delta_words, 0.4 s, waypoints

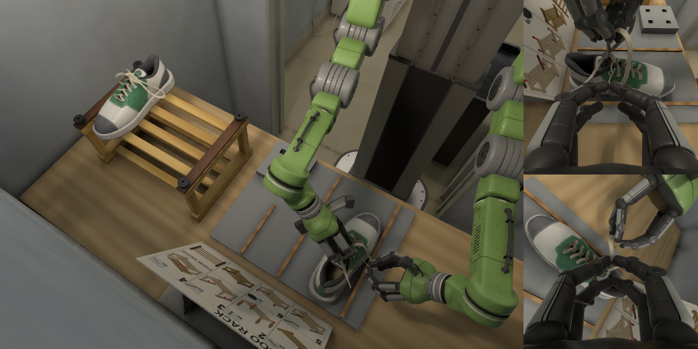R 154 861 278, 53 77 -36, 5 -45 -89, 0, tips 18 -4 144, 18 10 144, -18 6 145, -18 -5 142. L 231 898 237, -59 70 40, 56 0 83, 0, tips 18 5 144, 18 -9 144, -18 -19 146, -18 19 147. Base. Camera 1024, -4 87 49, 100 4 0

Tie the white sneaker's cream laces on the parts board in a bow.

R right 1 away 2 tipaway 0t500509496i500486493m500491495r500506498 L left 1 tipaway 0t500491495i500514493m500500500r500500500 B500500500
